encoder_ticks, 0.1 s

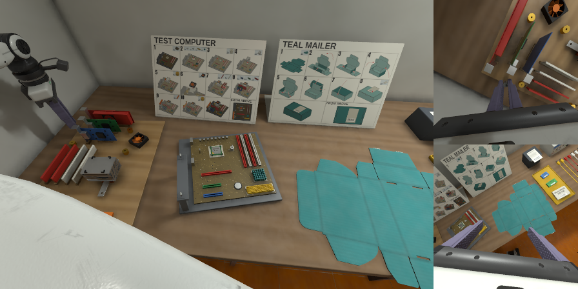R joints 120 56 -69 125 -72 107 -85, 369 -219 389, 42 3 -91, -34 -92 -19, 128. L joints 71 78 -78 49 91 -83 -63, 378 705 69, 0 0 -100, -55 -83 0, 12. Torso joints 384. Base. Camera 141 31 528, 59 26 -77, 40 -92 0
3412,2689,1265,3474,1228,3268,1085,128,2860,2936,1160,2602,3087,1104,1328,12,384,0,0,2048

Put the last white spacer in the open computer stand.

3412,2689,1265,3474,1228,3268,1085,128,2908,2960,1187,2665,3049,1036,1369,10,384,0,0,2048
